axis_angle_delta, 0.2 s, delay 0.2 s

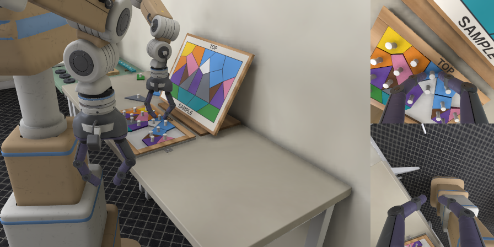R 237 -343 155, 0 0 -100, -100 0 0, 23, tips 0 -20 146, 0 20 146. L 336 199 31, -1 -1 -100, 95 -31 -1, 23, tips 0 20 146, 0 -20 146. Base. Camera 343 -848 528, 7 89 -45, 100 -7 2

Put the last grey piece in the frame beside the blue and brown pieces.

right position: 0.0 0.0 0.0; rotation: -1.00 -0.04 0.00 0.1; thumb: 0.0 0.0 0.0; index: 0.0 0.0 0.0
left position: -0.4 0.9 3.4; rotation: 0.31 -0.10 -0.95 1.6; gripper: 2.3; thumb: 0.0 0.0 0.0; index: 0.0 0.0 0.0
base: 0.0 0.0 0.0
